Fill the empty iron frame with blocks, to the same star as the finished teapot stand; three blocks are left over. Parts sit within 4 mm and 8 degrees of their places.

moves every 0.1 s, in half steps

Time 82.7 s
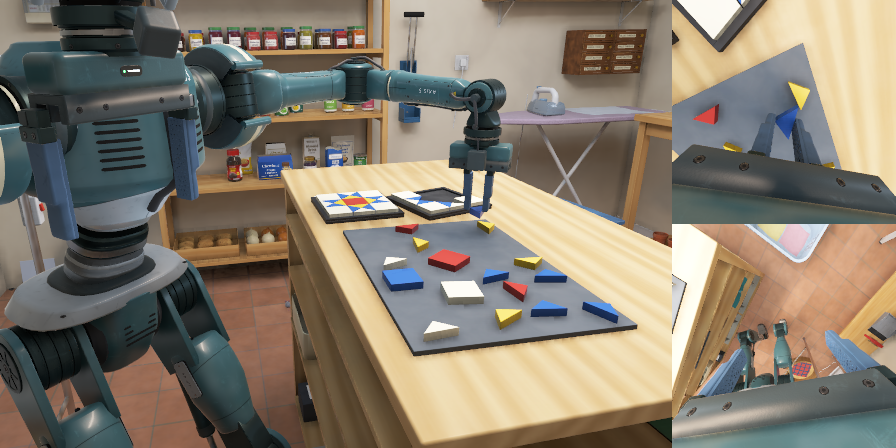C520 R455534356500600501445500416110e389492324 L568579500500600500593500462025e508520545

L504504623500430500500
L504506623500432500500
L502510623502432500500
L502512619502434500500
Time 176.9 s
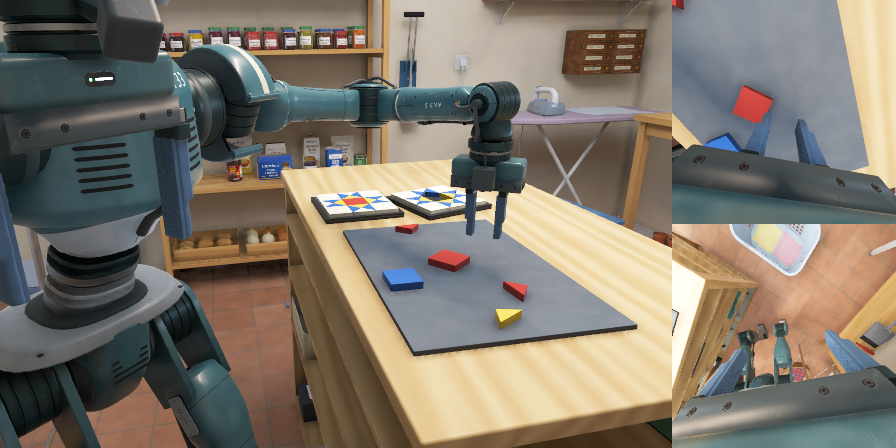C520 R460534331500600500445500416110e394491298 L560577456500600500589500455034e517530514

L487506374500534500500
L487508372500534500500
L489510374500532500500
L490512384500530500500
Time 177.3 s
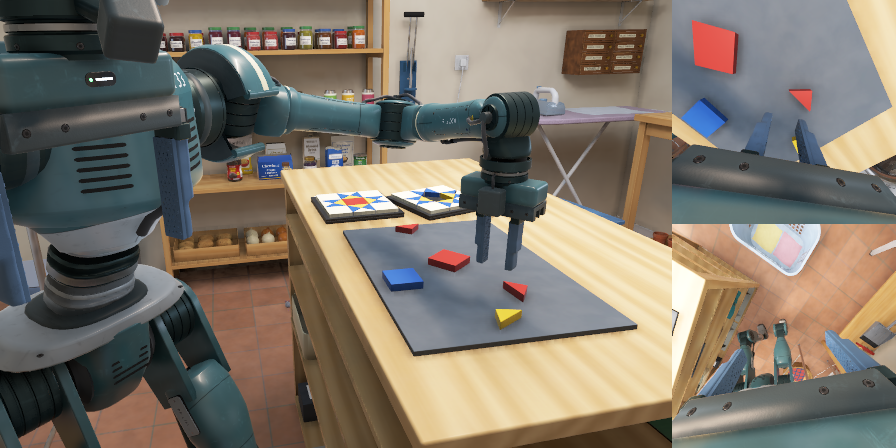C520 R460534331500600500445500416110e394491298 L557579426500600500573500432034e528536494

L491516404500526500500
L494516433498518500500
L496514465
L499508488498504498500
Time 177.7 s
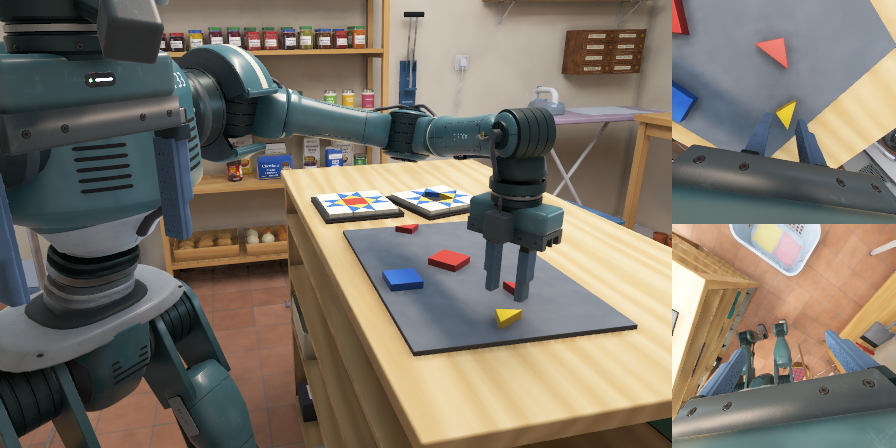C520 R460534331500600501445500416110e394491298 L556582411499600500563500423034e531539481

L500504498
L500502498500500500500
L500500500
hold
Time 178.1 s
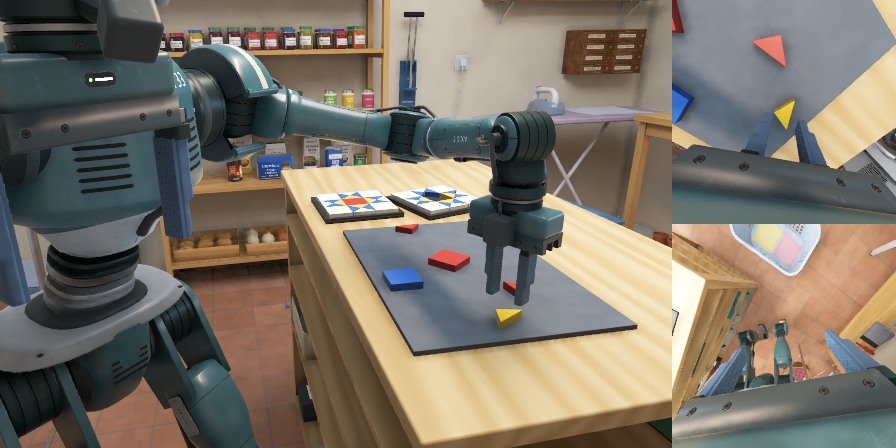C520 R460534331500600501445500416110e394491298 L556582410500600500563500422034e531539480

hold
hold
L498518502e499500506
L498534504500500502500
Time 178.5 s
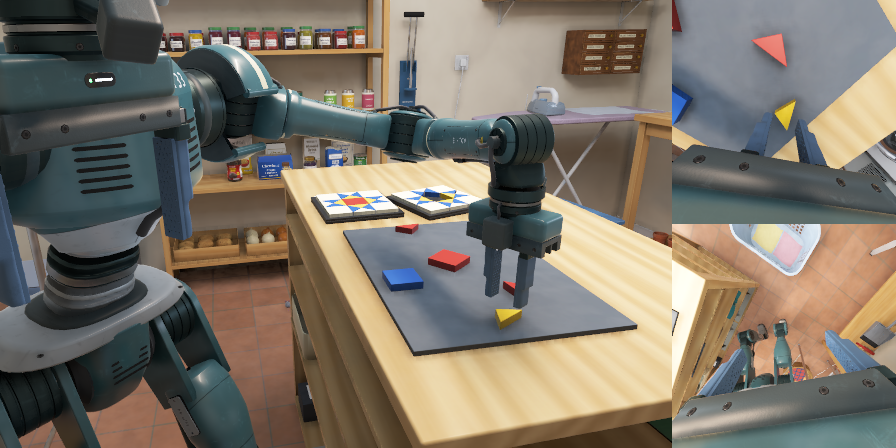C520 R460534331500600501445500416110e394492298 L555585410500600500563500422034e531539481

L498536504
L500524500
L500512500
hold
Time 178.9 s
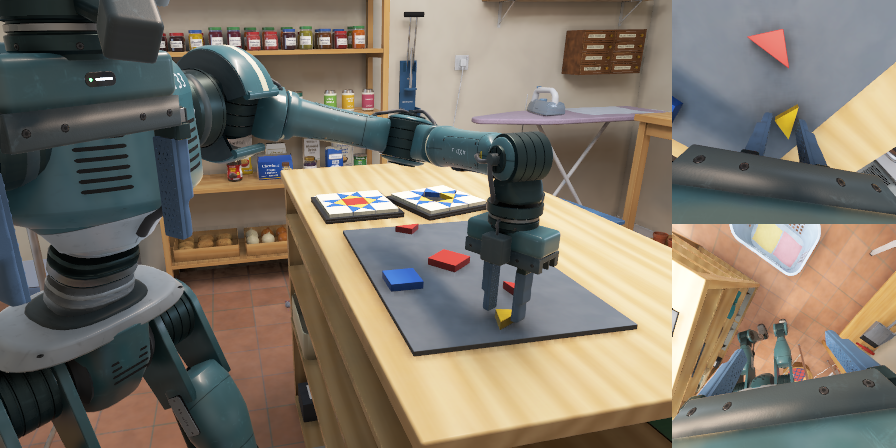C520 R460534331500600501445500416110e394492298 L555589411499600500563501422034e530540481

hold
L500500500500500500484
hold
hold
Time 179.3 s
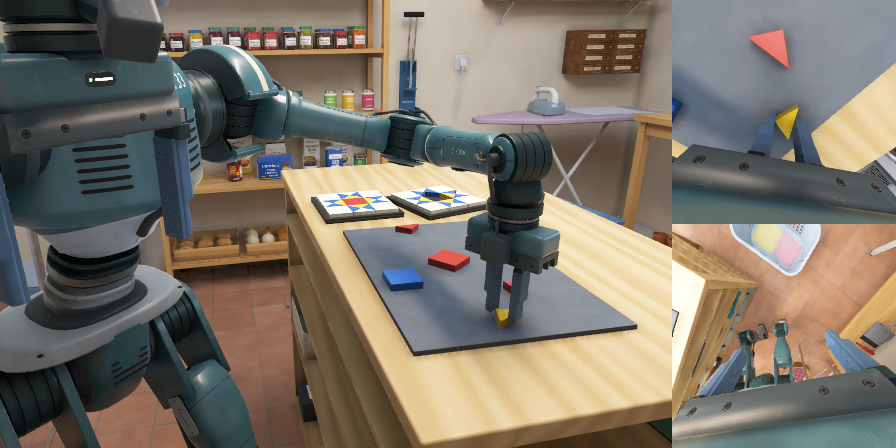C520 R460534331500600501445500416110e394492298 L555589411499600500563500422025e530540481

hold
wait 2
L500488500500500500504
L500476504
L501468526500502500500
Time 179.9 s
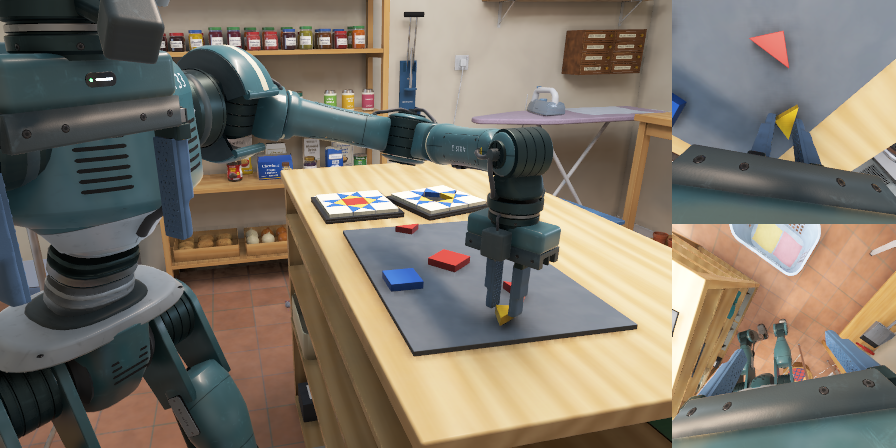C520 R460534331500600501445500416110e394492298 L555587411499600500563500422025e530540482

L501468557
L501472591500504500500
L499478615500504500500
L499486627500504500500
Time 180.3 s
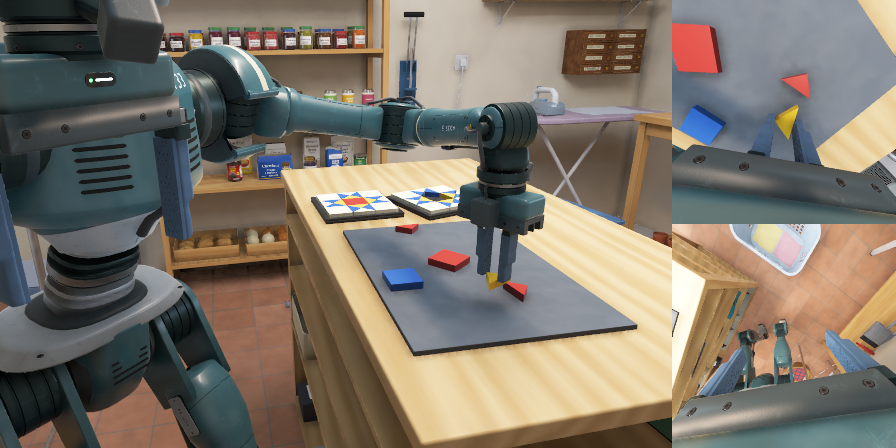C520 R460534331500600501445500416110e394492298 L555581425500600500561500421025e526536497

L501490629500506500500
L501492629
L501494629502506500500
L501496629502506500500
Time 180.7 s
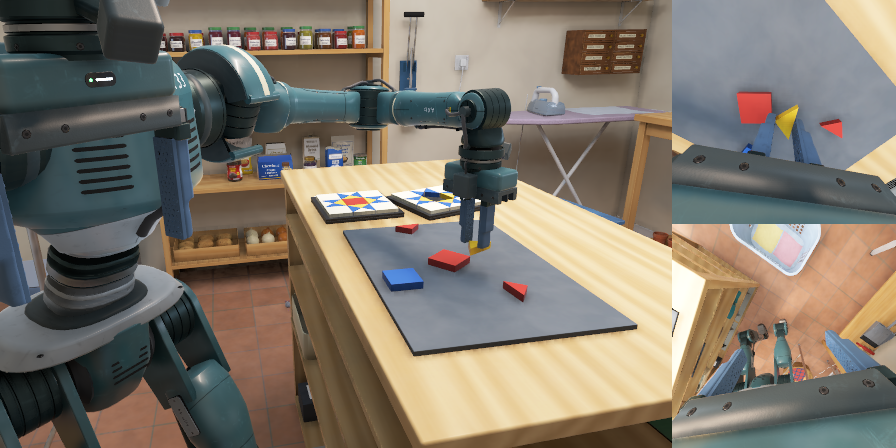C520 R460534331500600501445500416110e394492298 L556579455500600500558500419025e514529518

L501498629
L499498629500504500500
L499500629500506500500
L501500629502506500500
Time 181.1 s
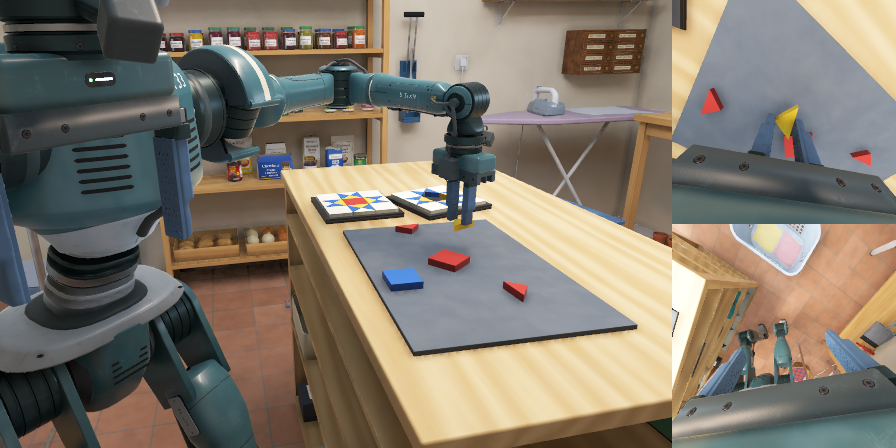C520 R460534331500600501445500416110e394492298 L555579479500600500555500417025e498519531

L501502629502504500500
L501502629500504500500
L501502629500506500500e451478520
L501504629
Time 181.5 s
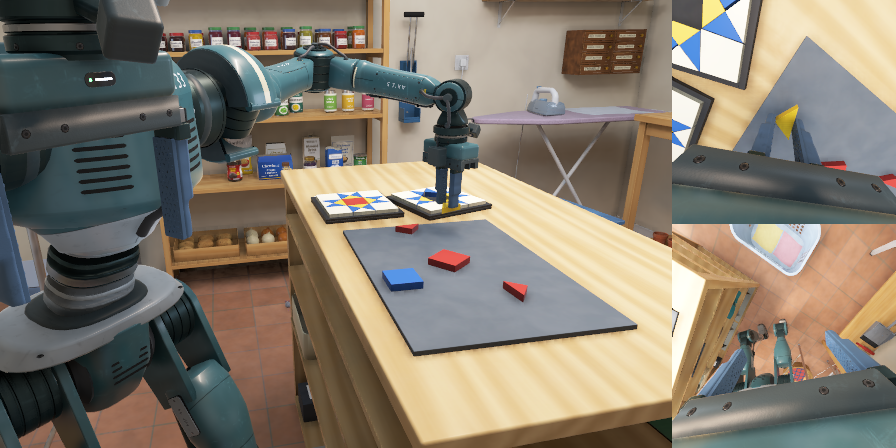C520 R460534331500600501445500416110e394491298 L556579509500600499552500415025e486512537

L501506627502504500500
L501506629502506500500
L501506629
L501508631502506500500
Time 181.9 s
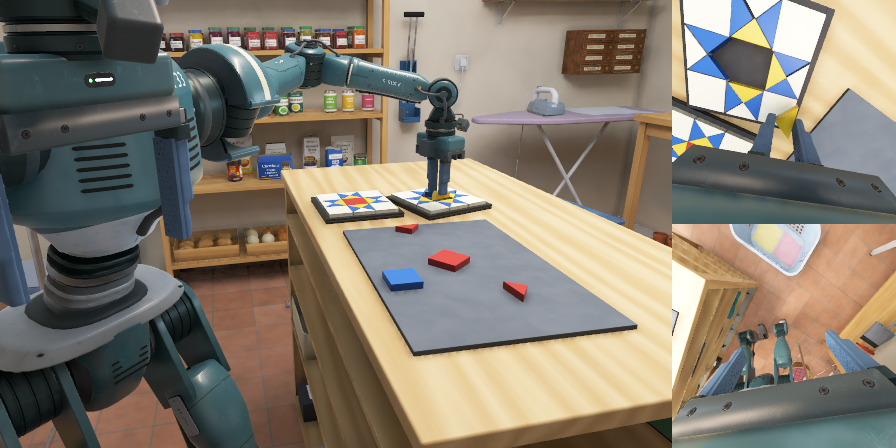C520 R460534331500600501445500416110e394491298 L556580533500600500549500413025e482510538

L499510627502506500500
L499512607
L500514583500504498500
L502512551
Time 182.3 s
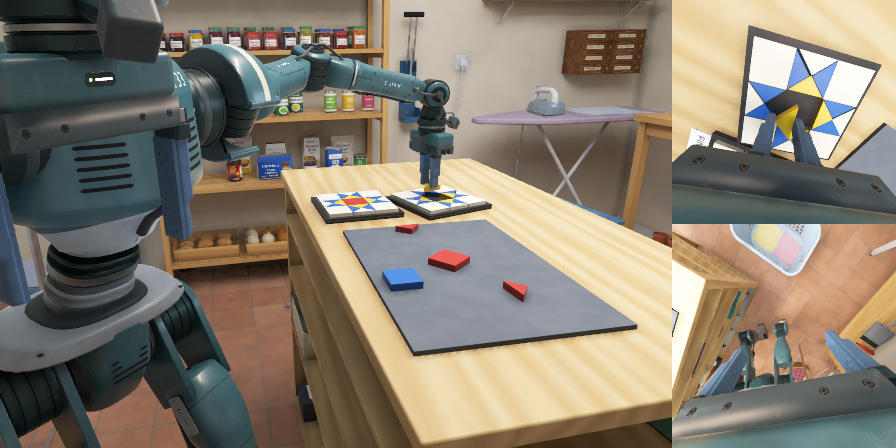C520 R460534331500600501445500416110e394491298 L556583559500600499546500411025e485512538

L501510524502502500500
L501506506
hold
hold
L500500500
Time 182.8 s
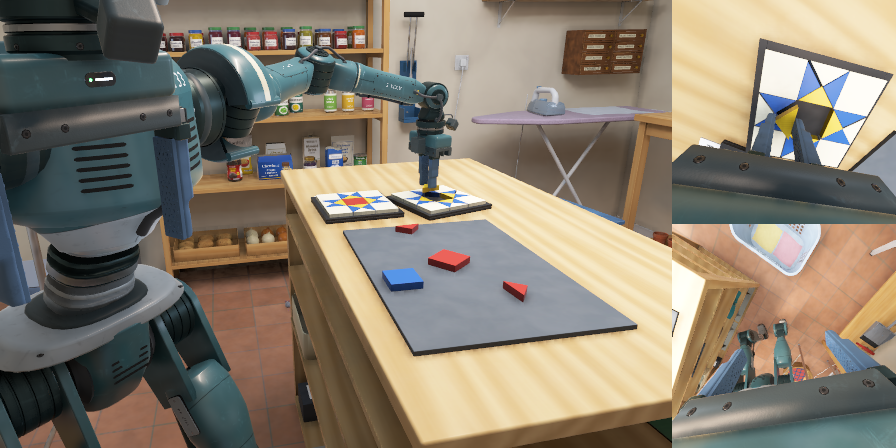C520 R460534331500600501445500416110e394491298 L556584562500600500545500411025e487513537

hold
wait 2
L500504500498500500500
L502510500
L502518500
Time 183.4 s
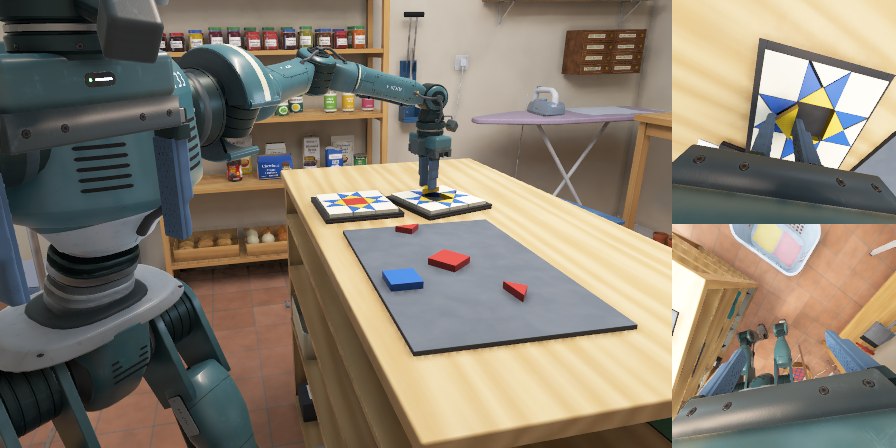C520 R460534331500600501445500416110e394491298 L556586563500600499546499411025e487513537

L500524500
L498518502
L498508504
hold
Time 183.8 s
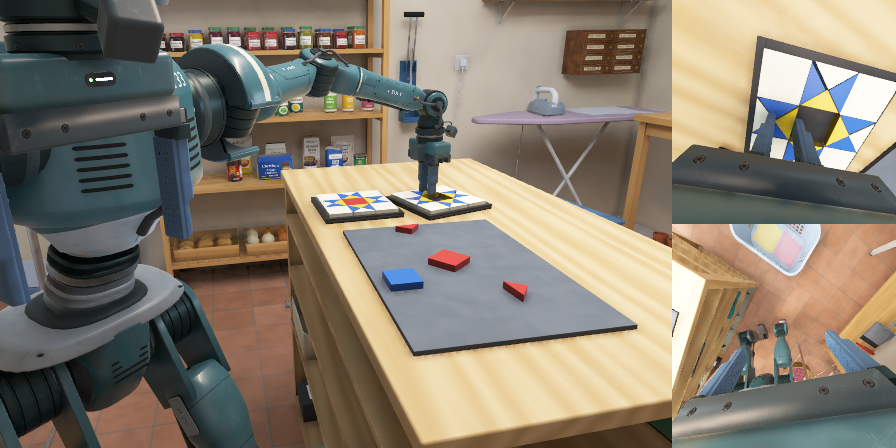C520 R460534331500600501445500416110e394491298 L556589563500600499545499411025e488514537

hold
L500500502
hold
L500500500500500500510
L500500500500500500506
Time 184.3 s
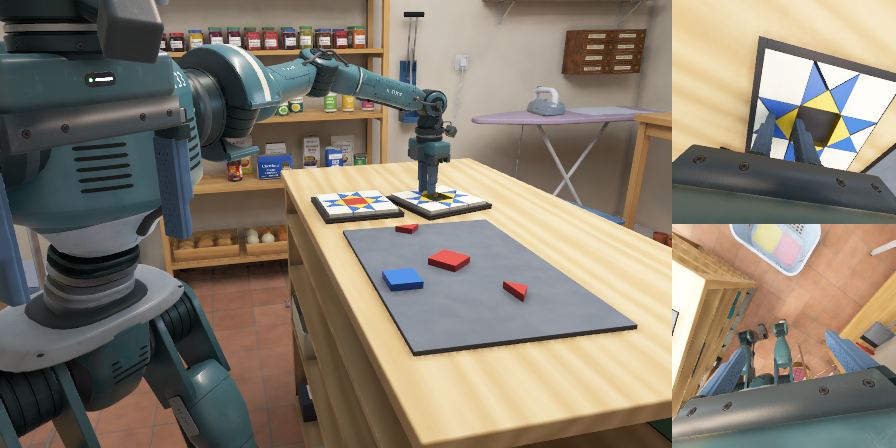C520 R460534331500600501445500416110e394491298 L556589563500600499545500411029e488514537

hold
hold
L500498500
L500488500
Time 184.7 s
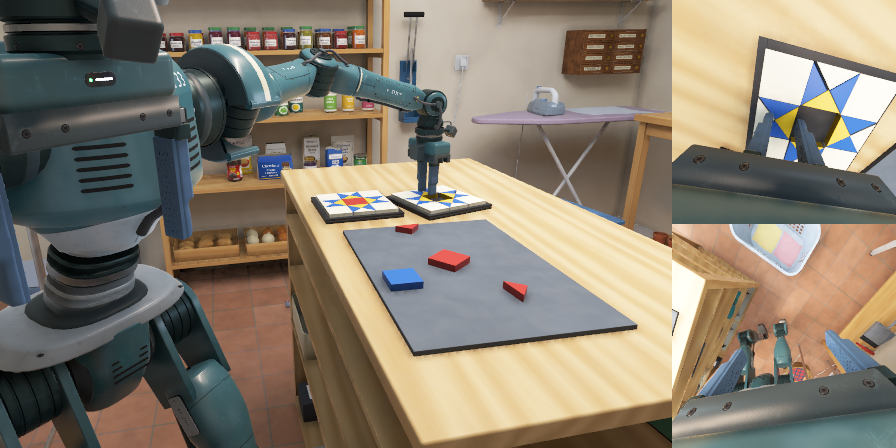C520 R460534331500600501445500416110e394491298 L556589563500600499545500411031e488514537

L500478498500500500530e492500503
L498470482500498500500e483494506
L497466457500496500500e477488509
L493468425500492500500e469480510
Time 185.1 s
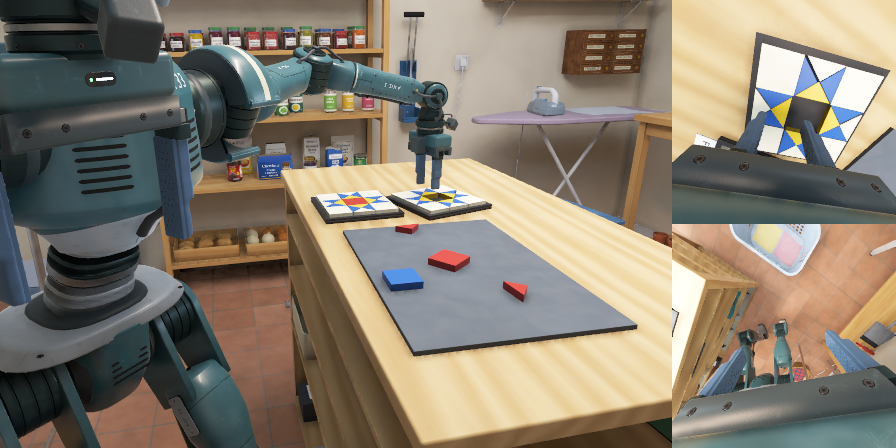C520 R460534331500600501445500416110e394491298 L556584561500600500546500411049e485512538

L492472396500488500500e469478508
L490480380500488500500e477482505
L490486376498488500500e488488503
L490490376498488500500e498494500
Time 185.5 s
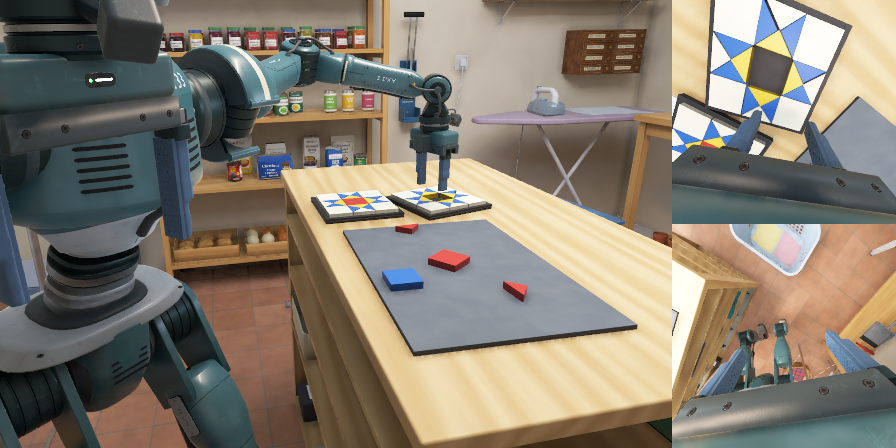C520 R460534331500600501445500416110e394492298 L554578536500600500554500416061e479509539

L490494378498486502500e508498497
L489496374498486502500e517508496
L490498376500488500500
L490500376500488500500
